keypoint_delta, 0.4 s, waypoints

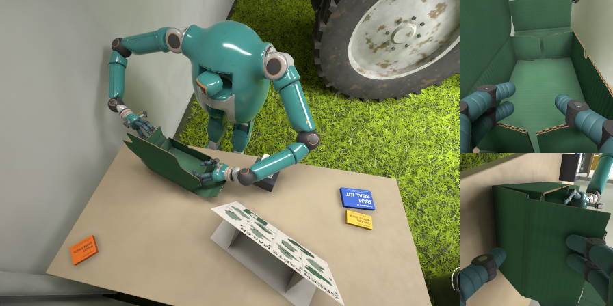R -392 794 634, 73 37 -57, 41 -91 -7, 65, tips 0 -42 145, 12 40 146, -12 41 147. L -140 812 465, -87 34 36, 43 15 89, 43, tips 0 29 145, 12 -30 146, -12 -31 146. Base. Camera 898, 0 83 56, 100 0 0

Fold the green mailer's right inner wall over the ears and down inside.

R555499488485511497481503475t500500500i500502500 L501506501502501505498500497t500502500i500500500m500501500 B500500500
